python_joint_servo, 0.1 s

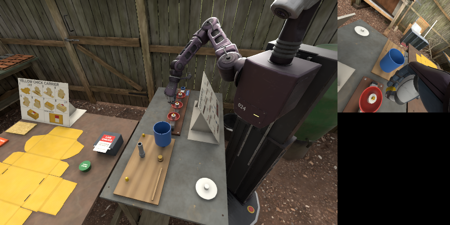R joints 58 126 -96 129 110 -29 -44, 204 -394 218, -10 -6 -99, 86 49 -12, 9, tips 13 27 104, 20 46 105, 5 51 106, -8 36 47, -18 35 43. Torso joints 731. Base. Camera 603 221 758, -39 -65 -65, -85 53 -3
arm.servo_j([1.020, 2.192, -1.667, 2.260, 1.912, -0.506, -0.775])
arm.gripper.move(0.009)
arm.move_thumb(0.013, 0.027, 0.104)
arm.move_index(0.020, 0.046, 0.105)
arm.move_middle(0.005, 0.051, 0.106)
arm.move_ring(-0.008, 0.036, 0.047)
arm.move_little(-0.018, 0.035, 0.043)
torso.move(0.731)
base.move(0.000, 0.000, 0.000)

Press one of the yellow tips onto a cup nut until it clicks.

arm.servo_j([0.994, 2.086, -1.842, 2.189, 1.820, -0.320, -0.756])
arm.gripper.move(0.000)
arm.move_thumb(0.012, 0.035, 0.102)
arm.move_index(0.020, 0.044, 0.105)
arm.move_middle(0.005, 0.043, 0.103)
arm.move_ring(-0.008, 0.036, 0.048)
